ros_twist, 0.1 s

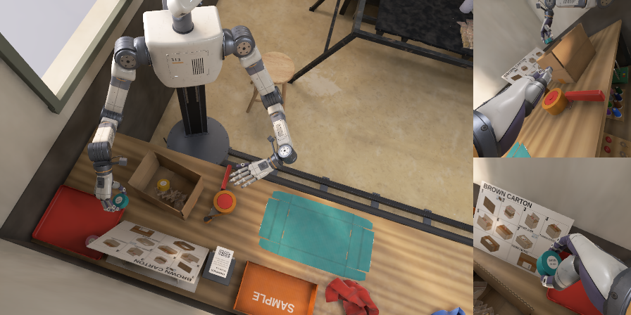R 575 -355 1034, 27 26 -93, 89 -44 13, 52, tips 15 13 124, 23 80 126, 7 80 125, -10 43 56, -22 41 51. L 523 191 918, 10 -41 -91, -21 88 -42, 30, tips 56 -104 74, 27 -144 97, 5 -153 102, -18 -145 97, -40 -123 85. Base. Camera 940 -23 2241, -36 13 -92, 19 98 6

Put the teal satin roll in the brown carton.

right_twist: {linear: {x: -0.077, y: 0.260, z: 0.065}, angular: {x: -0.43, y: 0.01, z: 0.39}}
right_gripper: {position: 0.037}
right_thumb: {thumb_x: 0.000, thumb_y: 0.000, thumb_z: 0.000}
right_index: {index_x: 0.000, index_y: 0.000, index_z: 0.000}
right_middle: {middle_x: 0.000, middle_y: 0.000, middle_z: 0.000}
right_ring: {ring_x: 0.000, ring_y: 0.000, ring_z: 0.000}
right_little: {little_x: 0.000, little_y: 0.000, little_z: 0.000}
left_twist: {linear: {x: 0.000, y: 0.000, z: 0.000}, angular: {x: 0.00, y: 0.00, z: 0.00}}
left_gripper: {position: 0.030}
left_thumb: {thumb_x: 0.000, thumb_y: 0.000, thumb_z: 0.000}
left_index: {index_x: 0.000, index_y: 0.000, index_z: 0.000}
left_middle: {middle_x: 0.000, middle_y: 0.000, middle_z: 0.000}
left_ring: {ring_x: 0.000, ring_y: 0.000, ring_z: 0.000}
left_little: {little_x: 0.000, little_y: 0.000, little_z: 0.000}
cmd_vel: {linear: {x: 0.000, y: 0.000}, angular: {z: 0.00}}
